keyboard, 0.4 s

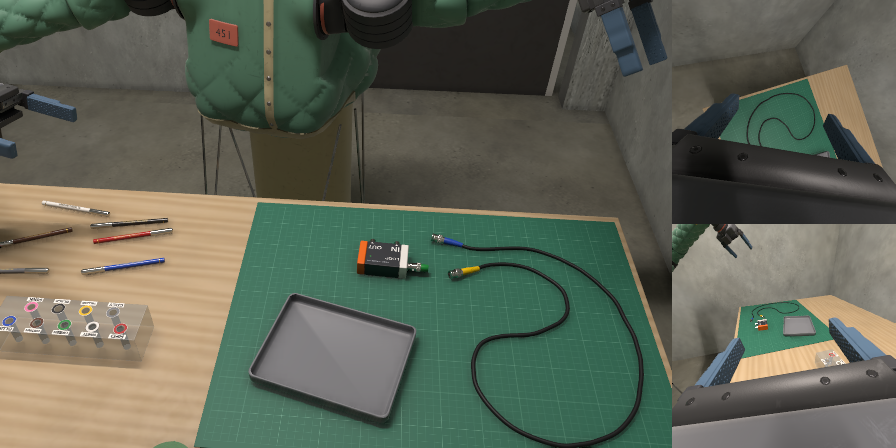R -397 494 711, 94 7 -32, -31 -18 -94, 110. L 367 377 692, 36 73 -58, -61 -29 -74, 110. Camera 725, 0 68 73, 100 0 0

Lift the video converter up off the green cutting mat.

R> d48 f17 s4 i2 q1 j4 x40 L> a18 f12 s37 k1 e12 l7 x63
